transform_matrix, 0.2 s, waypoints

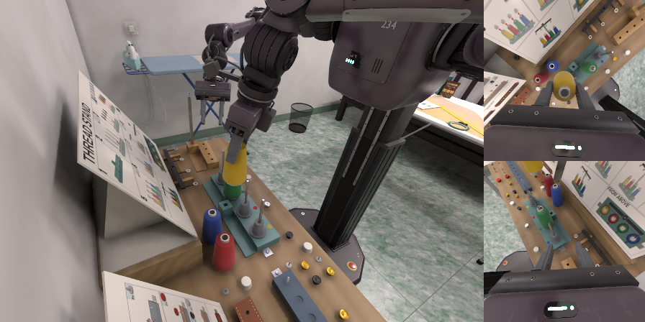R 514 -190 197, 31 59 -74, 89 -46 0, 43. L 567 77 264, 14 -16 -98, -76 -65 -1, 44. Base. Camera 766 429 539, -42 -69 -60, -88 48 7
right matrix: 0.339 0.889 0.307 0.514 0.662 -0.457 0.594 -0.190 0.668 0.002 -0.744 0.197; gripper: 0.043
left matrix: 0.630 -0.763 0.144 0.567 -0.747 -0.646 -0.155 0.077 0.211 -0.010 -0.977 0.264; gripper: 0.044
base: 0.000 0.000 0.000

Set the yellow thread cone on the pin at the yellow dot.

right matrix: 0.336 0.892 0.302 0.513 0.666 -0.452 0.593 -0.190 0.666 0.001 -0.746 0.196
left matrix: 0.529 -0.842 0.109 0.522 -0.825 -0.540 -0.170 0.127 0.202 -0.001 -0.979 0.263; gripper: 0.038
